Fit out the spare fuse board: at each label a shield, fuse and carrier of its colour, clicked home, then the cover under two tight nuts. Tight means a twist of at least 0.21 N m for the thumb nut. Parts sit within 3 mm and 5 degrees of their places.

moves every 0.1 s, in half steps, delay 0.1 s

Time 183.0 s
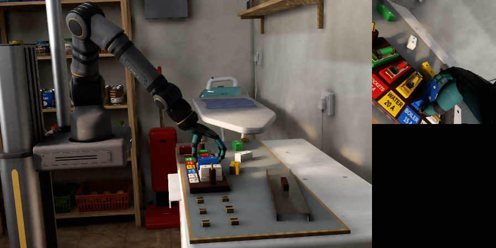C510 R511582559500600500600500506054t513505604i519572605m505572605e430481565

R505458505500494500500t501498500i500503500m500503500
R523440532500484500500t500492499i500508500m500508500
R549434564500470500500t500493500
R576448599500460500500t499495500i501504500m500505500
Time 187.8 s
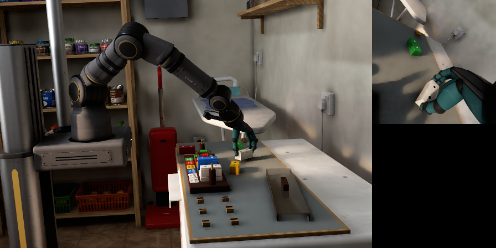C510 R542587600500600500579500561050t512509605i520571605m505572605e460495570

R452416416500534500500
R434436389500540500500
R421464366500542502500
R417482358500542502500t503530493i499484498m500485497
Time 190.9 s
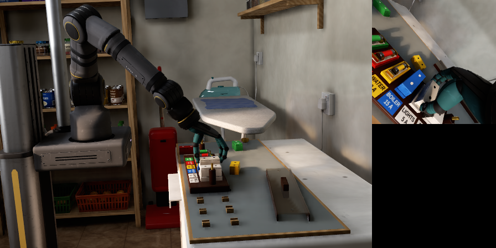C510 R512579548500600499600500510050t512508604i520571605m506571605e428483562

R500520500
R502498500t502530494i499485498m500486497
Rm500486497
hold
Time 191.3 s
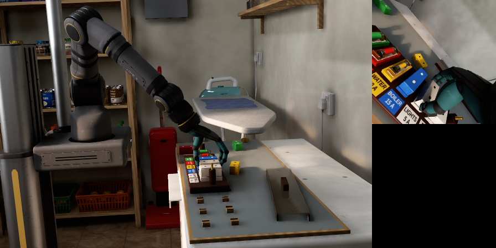C510 R512581548499600500600501510050t513508604i520571605m505571605e429484561

hold
hold
hold
R500490500t501528495i499487499m500488498
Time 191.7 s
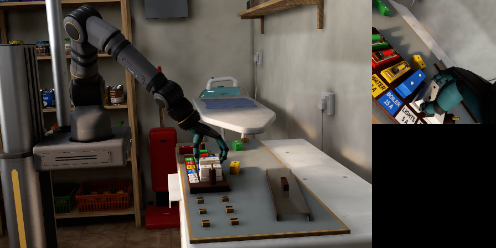C510 R512580548500600500600500510050t513508604i520571605m506571605e429483562

R500482500t501526495
R500482500i499488499m500489498
Rt502525496
Rt502526496i499487499m499488498
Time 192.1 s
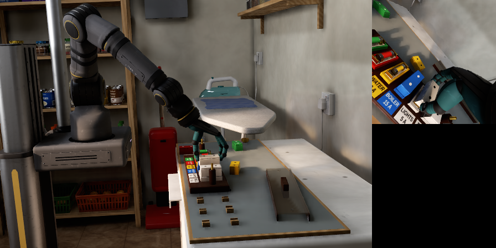C510 R511578548500600499600500510050t513508604i520571605m506571605e428482563

Rt502527495m499487497
hold
Rt502528494i499486498
Rt502529494i499485498m500486497
R500500500500502500500t502530494
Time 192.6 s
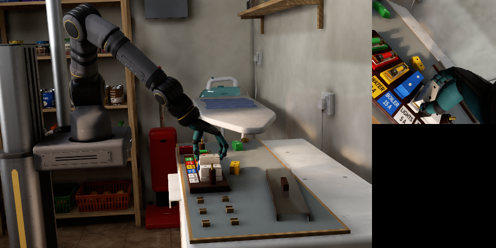C510 R512577548500600500600500510050t513508604i520571605m505571605e428482563

hold
R500502502500504500500
R500504502500504500500t502528494m499487497
R502508502
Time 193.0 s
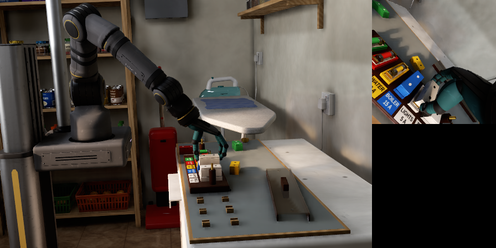C510 R511577548500600500600500509050t512508604i520571605m506571605e428482564

R502512500t502527495i498487499
R502514500
R500514500
R500514500
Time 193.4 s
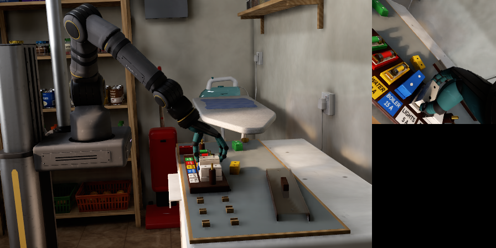C510 R511579549500600500600500508050t513508604i520571605m505571605e428482563

R500514500t503528494i499486498
R500514500
R502512500
R502508500
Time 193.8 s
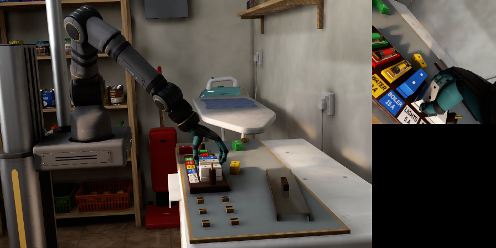C510 R511581549500600500600500508050t513508604i519571605m505571605e429484562

hold
Rt501528495i499486499
hold
Rt501527495i500487499m500488498
